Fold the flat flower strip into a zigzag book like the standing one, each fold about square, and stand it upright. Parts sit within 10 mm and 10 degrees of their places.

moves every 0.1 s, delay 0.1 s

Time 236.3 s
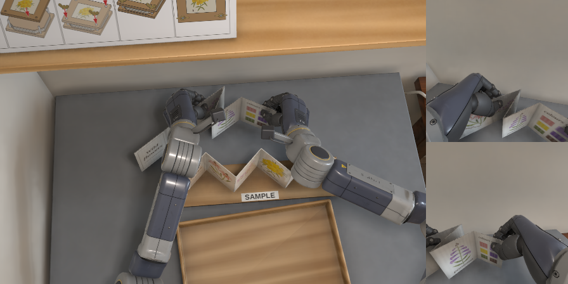C569 R531777376452580536535481591000t516540623i521551625m504549624r488547621l472549609e619755304 L494776379544581540556510418000t515459623i521448626m505449624r488451621l472450610e462774269

R486499508 L500499499497500497500
R488499509500498500500 L500499499497500497500
R489499508 L501498499497500497500
R492499506500498500500 L501499499498500498500t503467482i497527485m500502500r501505497
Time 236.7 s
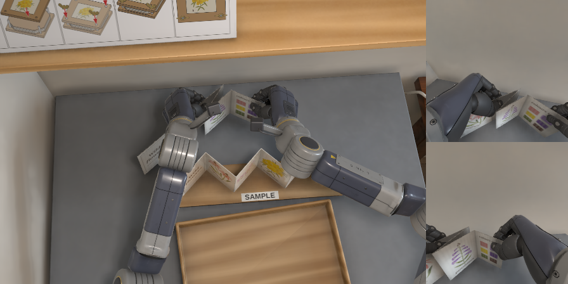C569 R525777380451580534532480593000t516540623i520551625m504549624r488547621l472549609e614753307 L494776379547580536557503418000t515459623i521448626m505449624r488452620l472450610e462772271

R494499502
hold
R498499498 Li497528484m500502499r500501499
hold
hold
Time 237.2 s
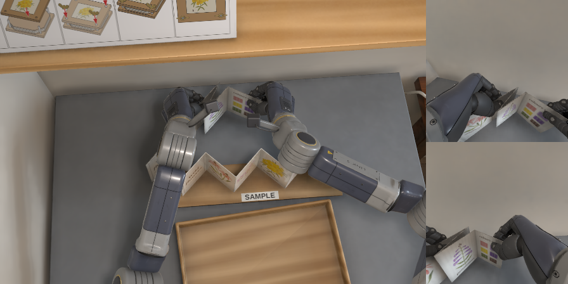C569 R524777382451580534532480593000t516540623i520551625m504549624r488547621l472549609e612753308 L494776379548580535558501419000t516459624i521447626m505449625r488454619l472450610e462772272

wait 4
Li497529484r501500500
hold
hold
R501500493500501501500t501532482i498475486 L505500498501502501500
R505500487501503501500e505504496 L506500497503502503500
R513499482501506501500e508505494 L506500497506502505500
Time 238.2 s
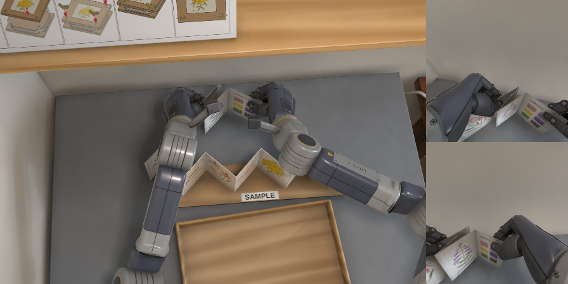C569 R525777381451580535533480592000t516540623i521551625m504549624r488546621l472549609e613753308 L494776379547580536557503418000t515459624i521447626m504449625r489452620l472450610e462772272

R521499481500508500500m500492495r500500501 L504500497508501507500
R525500491499504500500 L502500498508500507500
R526500506499498500500i497476487r500498499 L501500498507500505500
R521500520499496500500i497477487r501495498e516493496 L501500498504499503500
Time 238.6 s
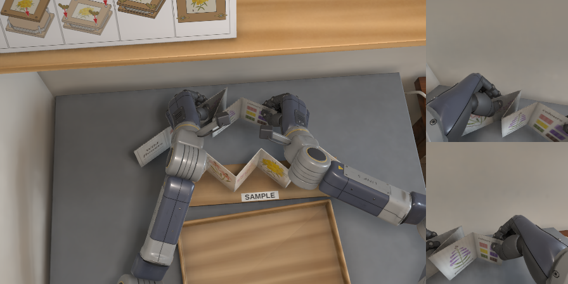C569 R535777377452580537538481590000t515540623i521550625m502549625r487549622l472549609e620756303 L495776378540580545556518419000t515459623i521448626m504448625r488450621l472450610e463776268

R513499527498497501500e506488504 L501500498503497502500
R503499525496503502500e491490510 L501499498502497502500
R495499518496510503500e479494514 L501500497501497501500
R489499507496515502500
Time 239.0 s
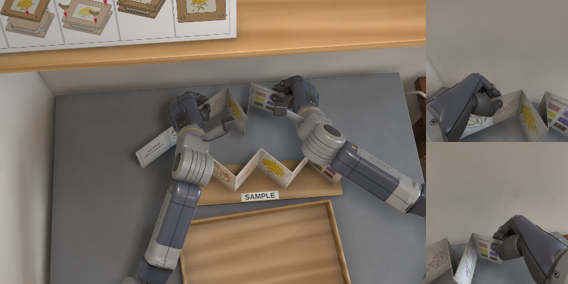C569 R538777387451580535540485590000t515539623i521550625m502549624r487549622l472549609e621752305 L496776378536580549558522422000t515459623i521448626m504448625r488450621l472450610e464777267

R487498500496516502500
R485498497496515503500
R484499496496514504500 Lm500504498r500503498
R482499494496511504500
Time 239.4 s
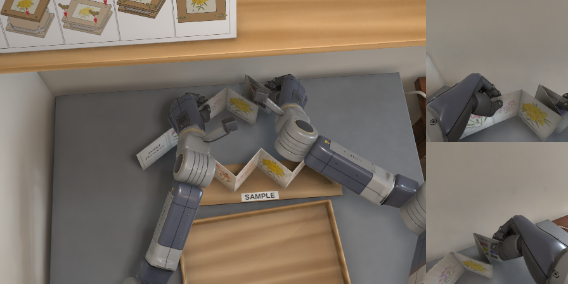C569 R532777388456580540560493580000t515539623i521549625m502549624r487548622l472549609e609752310 L496777378535580549559522422000t515459623i521448626m504448625r488450621l472450610e465777267

R483499493495509505500
R486499493496507504500
R489499494497506503500i497479488m503491495r501494497e486495504 Li497529483r499500500
R494498495
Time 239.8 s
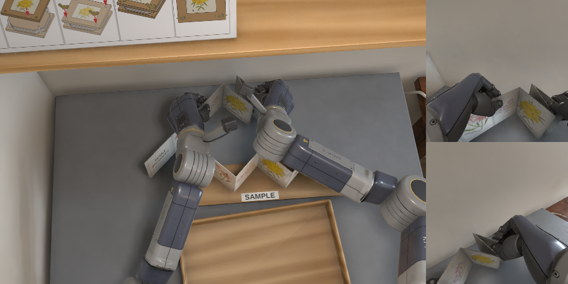C569 R525777385457580541570501571000t515539623i521549625m502549624r487548622l472549609e599752312 L495776378535579549559522423000t516458623i521447626m504449625r488452619l472450610e465777267

R498498498 Lt502469483r500500501
hold
hold
Li497530483r500502499
L502500498
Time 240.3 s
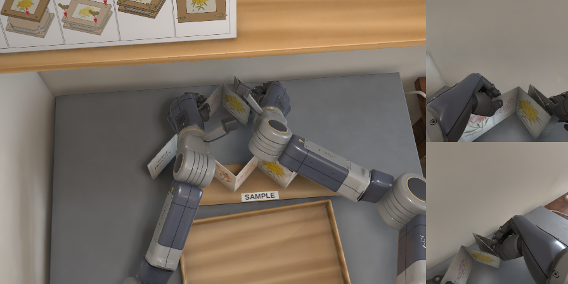C569 R524777385457580541572503570000t515539623i521549624m504549624r487548622l472549609e597750313 L495776378535579550560522423000t516458623i521447626m504449625r488453620l472450610e465777267

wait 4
Rm501492495r502493496
hold
hold
hold
R504499501502498499500
R508499503503495497500
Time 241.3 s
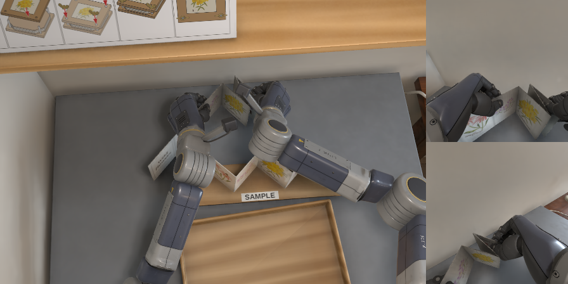C569 R524777385457580541572503570000t515539623i521549624m504549624r487548622l472549609e597750313 L495776378535579549560522423000t516458623i521447626m504449625r488453619l472450610e465777267

R517500503505493495500
R526500500508493493500
R529500491508498492500 Lt501469483m500503499r501503499
R526499482506504493500e518504493
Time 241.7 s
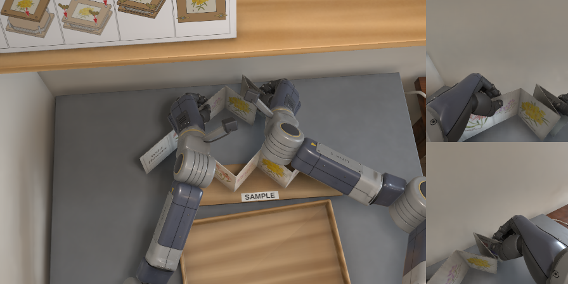C569 R531777386459580544565492576000t515539623i521549625m504549624r487547621l472549609e605752311 L496777378536580549559522422000t516458623i521448626m504449625r487451620l472450610e465777267

R519500474504510495500e507504496
R512500471503513497500 Lr501506497
R505500476501511498500
R501500484500508499500
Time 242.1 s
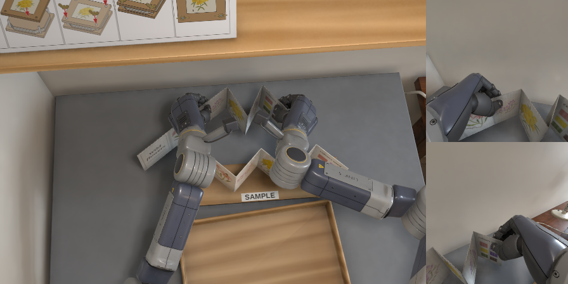C569 R541777377471579554572481566000t515539623i521550625m504549624r487547621l472549609e609755308 L496777378535580549559522422000t515458623i521448626m504448625r488451621l472450610e465777267

R500500492
hold
hold
hold
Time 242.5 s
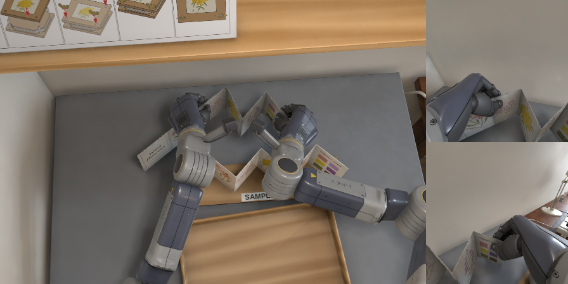C569 R541777373476579556577481561000t515539623i521550625m504549624r487547621l472549609e607756308 L496777378536580549559522422000t515458623i521448626m504448625r487451621l472450610e465777267

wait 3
Rt502533483i497477488m501493497 Lt502470484r502507496
hold
R500500499
Rt501532483i497476487m501493496 Lr500505497
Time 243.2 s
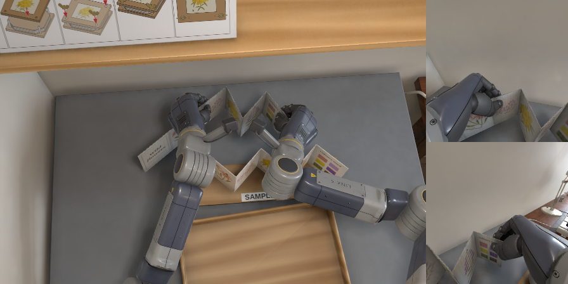C569 R541777373476579556577481561000t516540623i521551625m504549625r487547621l472549609e607756308 L496776378535580549559522422000t515458623i521448626m504449625r489451620l472450610e465777267

R502500500
R506499500
R510499501499499500500 L500500500
R512501502 L500501500499500500500
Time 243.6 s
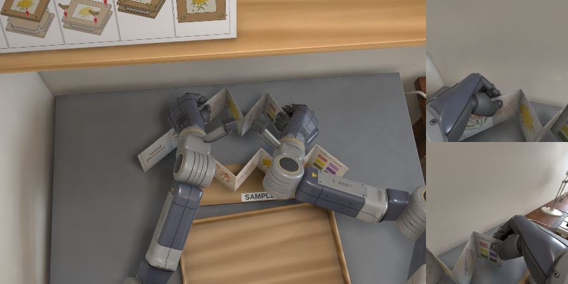C569 R542777373476579556577481561000t515540623i521550625m504549625r488547621l472549609e608756308 L496777378536580549559522422000t515458623i521448626m504449625r488451620l472450610e465777267

R512502502499499499500e512498497 L500501500
R510501502 L500501500
R507500501500499500500
R503500500500499500500 L500500499r502506497
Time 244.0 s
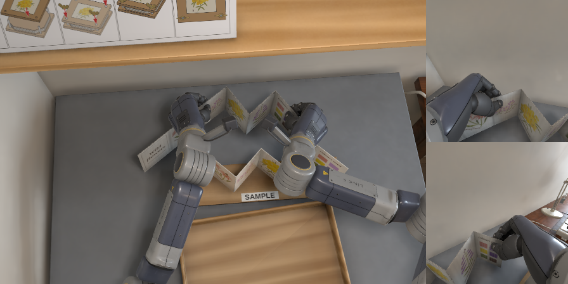C569 R547778374475580554576481563000t516540623i521550625m504549625r488547621l472549609e612756306 L496777378536580548559521422000t515458623i521448626m504449625r487451620l472450610e465777267

R501499499
hold
hold
Rt500517493i498487494m500496498r501497499 Lt500484494i498515493m500501499r500503498
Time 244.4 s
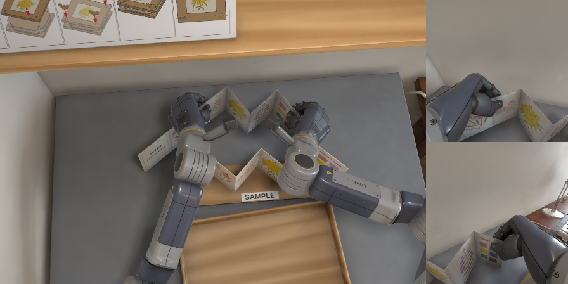C569 R548778375475580554575481563000t516540623i521550625m504549625r488547621l472549609e614756306 L496777378536580548559521422000t515458623i521448626m504449625r489451620l472450610e465777267

Rt500501500i500499500m500499500r500499500 Lt499500500i500501500m500501500r499500500
Rt500499500i501501500m500502500r500502500l500502500 Lt500501500i501499500m500498500r500498500l500498500
Rt500498500i502502500m500503500r500504500l500503500 Lt501502500i503498500m500497500r500496501l500497500
Rt500497499i501503499m500504499r500505500l499504500 Lt501503500i501496500m500496500r500496500l500495500
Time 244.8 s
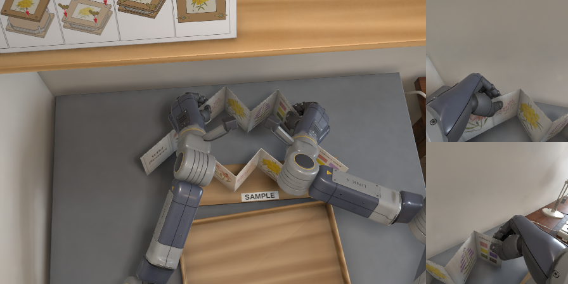C569 R548778375475580554575481563000t516537624i521552626m504550625r488547621l472550609e614756306 L496777378536580548559521422000t515461624i520446626m504448625r488450620l472449610e465777267

Rt500493500i500509499m500510500r500508500l500511500 Lt500507500i501492499m500491500r500491501l499490500
Ri500509500r500512500l500511500 Lt500507500i500493499r500491501l500489500
Rt499497501m500507501r500509500l500508500 Lt500504500i500496499m500495500
Rt499500501i500502501r500506500l500505500 Li500499500r499496501
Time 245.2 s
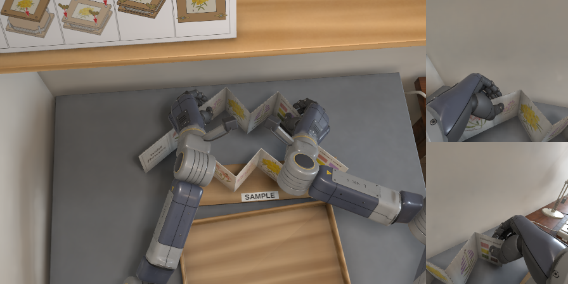C569 R548778375475580554575481563015t515531624i521562625m504560625r488560621l472562609e614756306 L496777378536580548559521422015t515468624i521438625m504439625r488440621l472437610e465777267

hold
R500497499t500499500i500501500m500502500r500503500l501503500 L500497499t500502500i500499500m500498500r499497500l500497500
R500492499 L500492499r500498500e496494505
R499484499t500497500i500503500m500504500r500504500l500504500 L498483497t500504500i500496500m500496500r500496500l500496500
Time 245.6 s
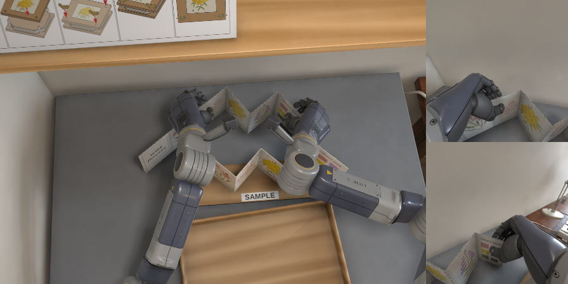C569 R548777375475580554575481563017t515531624i521563626m504563625r488563621l473565609e613756306 L496776379536580548559521422017t515469624i521437625m504437625r487437621l472434610e464776268

R497475500l500503500 L495474495500500499500
R489473502498499498500t500498500i500503500 L487475488501500498500
R476480506495499496500l500501500e473478519 L475484477502500497500
R464488509493499494500t500499500m500501500r500501500l500501500e462477520 L465493470503500496500t500501500m500499500r500499500l500499500
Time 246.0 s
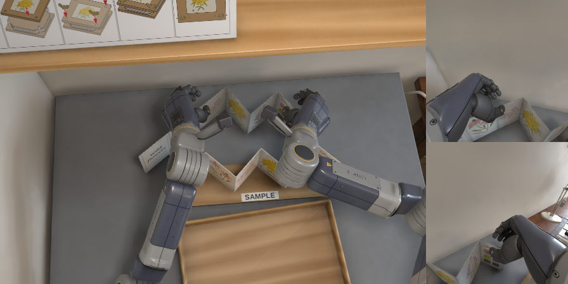C569 R545768376476582552574481564022t515528624i521566626m504566625r488566621l472568609e611752309 L492767375537579549559521422023t515472624i521434625m504434625r487434622l472432610e462775268

R458493510492498493500e454478517 L463497468503500495500
R458497511492498493500t500499500l500501500 L464499468503500495500i500499500
R459499511492499494500 L464500468503500496500
R462501510493499495500 L467502470503500496500
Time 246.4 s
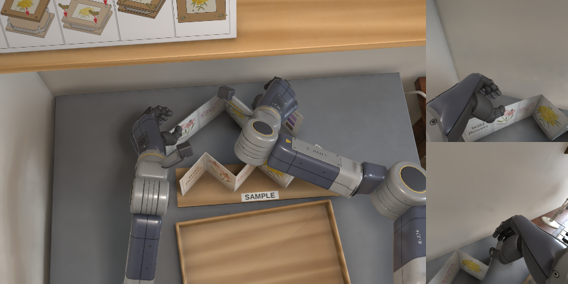C569 R525766381485591539571483569024t515527624i521566626m504566625r488567621l472569609e586740317 L474766360543573553561520424025t515472624i521433625m504433625r487433622l472431610e458784251

R466504508495498495500 L471505473503500497500
R475505507496499497500 L477506479502500498500
R485504504498500498500 L486504486
R493502502499500499500 L494502492500500499500
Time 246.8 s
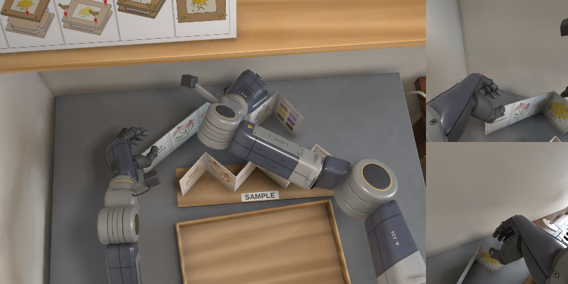C569 R513768384490594532569483571024t515527624i521566626m504566625r488567621l472569609e571736316 L463768350545570556562520424025t515472624i521433625m504433625r487433622l472431610e461788241

L499501497
R501500499
hold
L501499499
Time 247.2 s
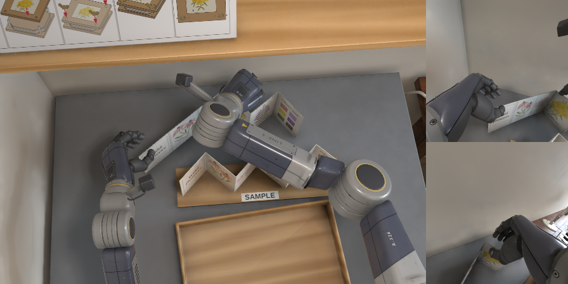C569 R512769384490594532569483571024t514527624i521566626m504566625r488567621l472569609e570736316 L463769350546569556562520424025t515472624i521433625m504433625r487433622l472431610e461789240

hold
hold
R502499500
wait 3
R501503498 L502502498500498500500
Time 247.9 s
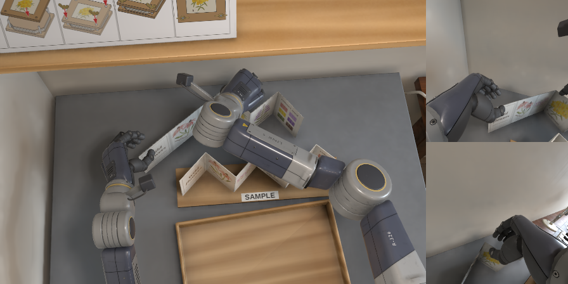C569 R512769384490594532569483571024t514527624i521566626m504566625r488567621l472569609e570736316 L463769350546569556562520424025t515472624i521433625m504433625r487433622l472431610e461789240

R501508498501499500500t501501500i500499500r500498500l500498500 L503507498501497501500t500498500i500503500m500502500r500502500l500502500
R501514499t501506499i500496499m501499500e502505499 L504513498501498501500t500494499
R502516499t500503500i500497500m500497500l500497500e501505499 L503517499500499500500t500498500m500503500r500503500l500503500
R502514499t501507498i500496499m500498499r500498500e500505499 L501515499t500495499i500503499m500502499
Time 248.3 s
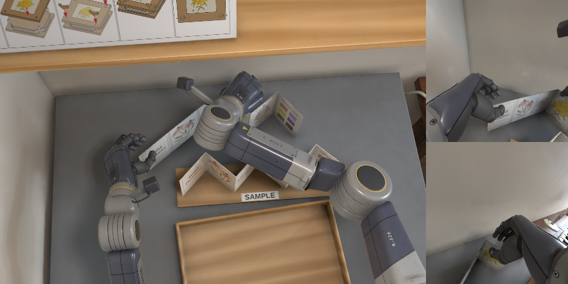C569 R512772384490594533568483571022t515529624i521565625m504566625r488566621l472568609e571738315 L463772349543569557564521426021t515470624i521435625m504435625r487434622l472432610e464790238

R501510499t500499500i500499500m500498500 L500511499t501487496i499507498m500504498
R500505499t500506499i500497499m500499500 L501506499t500500501i500501500m500501500
Rt501511497i500494498m500497499 L501501499t500496499i500503500m500502500
Rt500499500i499500500m500499500 Lt500504502i500498501m500499501
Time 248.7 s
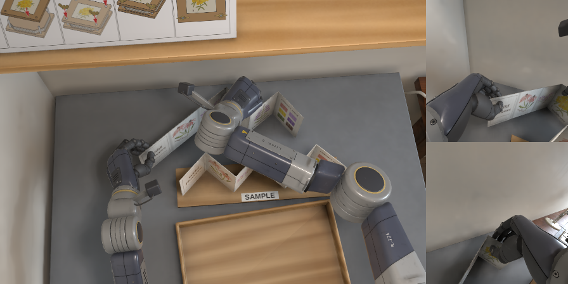C569 R512777384490594533568483571015t515533623i521562625m504564625r488564621l472566609e571739315 L463777349543569557565520426008t516462622i521440624m504438624r487436622l472434610e467791235

Rt499497502i500500502m500497501r500497500l500495500 Lt500501502i500501501m500503501r500504500l500505500
Rt499497503i500500502m500497501r500496500 Lt499501502i500502501m500504501r500505500l500506500
Ri500496500m500495500r500496500l500495500 Lt500497500i500504500m500505500r500505500l500506500
Rt500505500i500493500m500494500r500496500l500495500 Lt500495500i500505500m500506500r500505500l500506500
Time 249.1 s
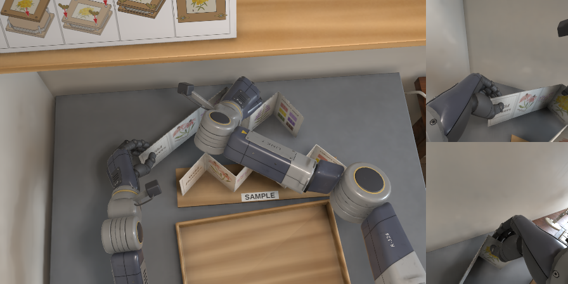C569 R512777384490594533568483571011t515534624i521560626m504560626r488561621l472562609e571739315 L463777349543569557565520426010t515465625i521440626m504440626r487439622l472438610e467791235

Rt500506500i500494500m500495500r500496500l500495500 Lt500495500i500505500m500505500r500505500l500506500
Rt500506500i500494500m500495500r500496500l501494500 Lt500496500i500505500m500505500r500505500l501505499
Rt500503499i500497499m500499499r500494500l501493500 Lt500498500m500501500r500507500l501504499
Rt501514494i499490496m500497498r500492500 Lt501486494i499508497m500503498l500503500
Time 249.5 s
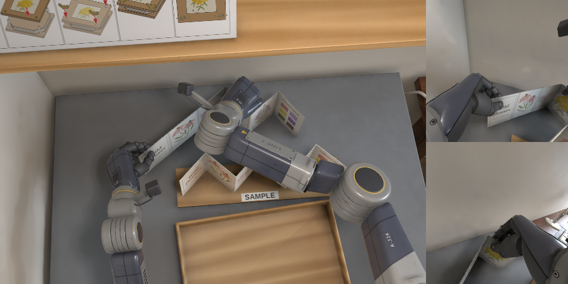C569 R512777384490594533568483571000t515539625i521554626m504554625r488556621l472556609e571739315 L463777349543569557565520426000t515460625i521445626m504447626r487445622l472445609e467791235

Rt503528485i499483491m501494496 Lt503471486i499515493m501507496
Rt505536478i498477488m501491495 Lt505463478i499520489m501510494r501506497
Rt505535479r501494497l500499500 Lt505465479r501507497
Rr501493497l500497499 Li498522489m500510495l500502500
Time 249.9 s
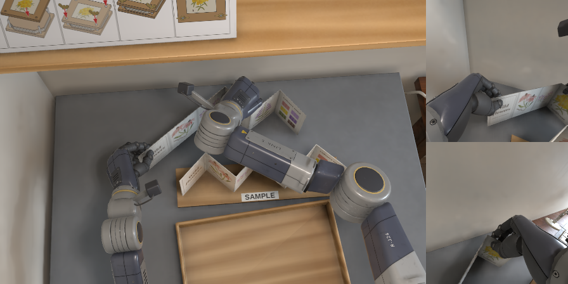C569 R512777384490594533568483571000t517542623i526553625m505552624r487551622l473551610e571739315 L463777349543570557565520426000t516457623i521446625m504448625r487450622l472448609e467791235

R502499499t503534480i496477488l501497499
Ri497476488m500492496l500498499 Lt504466480
hold
R502498500 L500498499
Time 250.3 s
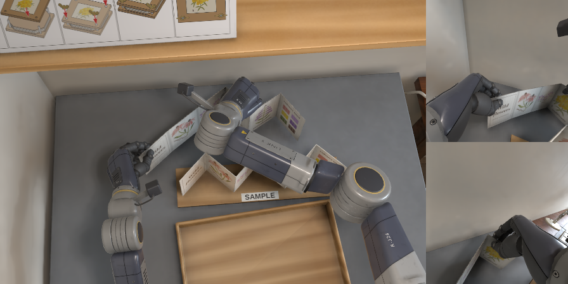C569 R512777384490594532568483571000t516543623i521553626m504552623r487549621l473549609e571739315 L463777350543569557564521426000t516457623i522446625m503449624r487452622l472450609e467791235

R502495500 L500495499
R503493500500501501500 L499493500500501500500e491496504
L496495503500504500500
L493498506500507500500
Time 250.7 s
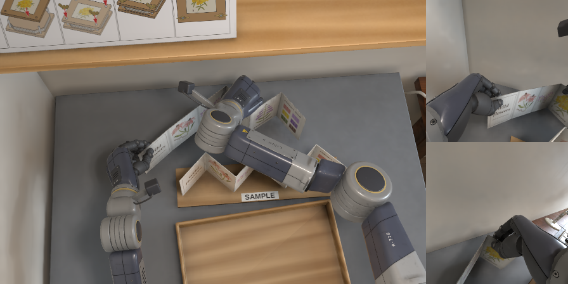C569 R513776384489594532568483571000t516542623i521553626m504551623r487549621l472548608e571739315 L463776350544569557563521425000t516457623i522446626m503449624r487452622l472450609e465791236

L491498508500509500500
R501498500m501493497r502494497l502500500 L489499510500511500500
L488499513500514500500
R502498499 L487498515500517500500
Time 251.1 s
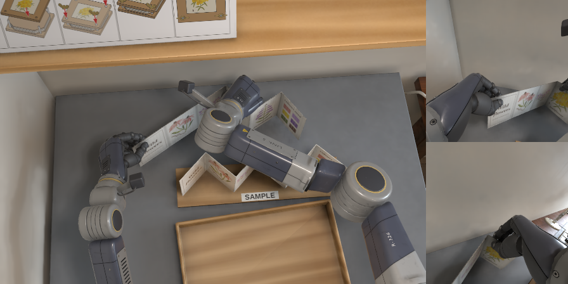C569 R512775384489594532568483571000t516542623i521553626m504551624r488549621l473549609e571739315 L460776354553570549551520416000t517457623i522446626m503449624r487452622l472450609e458787240

R502498499t503534481r501495497l499500500 L487497516500517500500t502466480i497523488r502505497
R502497500 L488497517500517500500
L490497517500517501500
L494497517501516501500
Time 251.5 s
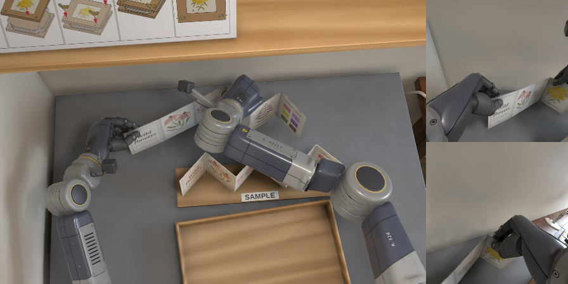C569 R512775384489594532568483571000t516542623i521553626m504551624r488549621l473549609e571739315 L455775361564570533528520406000t517457623i521445626m503449624r488452621l472450609e447778249

L498497520501514500500i498524488r500503498
L502498523500508500500
L506498528500498500500
Rt502533481i498474486r500498499 L512498532500492500500e505489518
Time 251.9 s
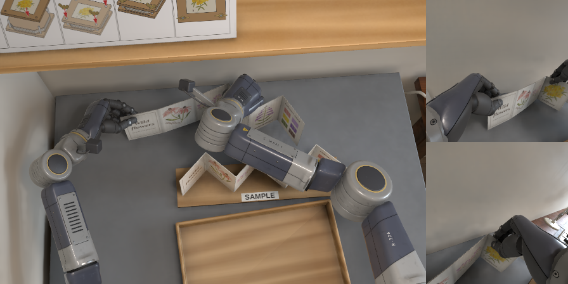C569 R513775385490594533569483571000t516543623i521555626m504551624r488547620l473549609e571738315 L454775371568570523513520403000t516457623i520445625m503449624r488452621l472450609e443768261

L520499535501490500500e508491518
L527499535501490501500
L534499530500491501500t502467481
L539499524499493500500
